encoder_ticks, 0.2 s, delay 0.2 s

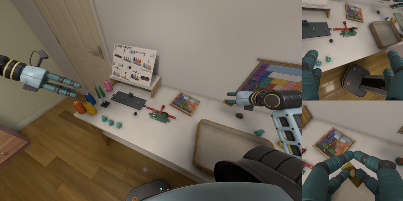R joints -39 38 63 127 58 -72 96, 367 -560 304, 69 -24 -69, -33 -94 0, 0, tips 19 -5 131, 19 8 131, -19 12 131, -19 -12 132. L joints 75 51 -49 84 -64 90 -109, 523 175 434, 2 -74 -68, -82 -40 41, 112, tips 19 66 131, 19 -66 131, -19 -66 131, -19 66 131. Torso joints 777. Base. Camera 129 -25 698, 65 -21 -73, -31 -95 0
1600,2477,2768,3498,2706,1226,3144,0,19,-5,131,19,8,131,-19,12,131,-19,-12,132,2896,2625,1489,3003,1324,3071,813,112,19,66,131,19,-66,131,-19,-66,131,-19,66,131,777,0,0,2048

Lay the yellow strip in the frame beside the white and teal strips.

1725,2603,2484,3325,2600,1385,3204,0,19,-4,130,19,5,129,-19,5,129,-19,-5,129,2896,2625,1489,3003,1325,3071,813,112,19,66,131,19,-66,131,-19,-66,131,-19,66,131,777,0,0,2048
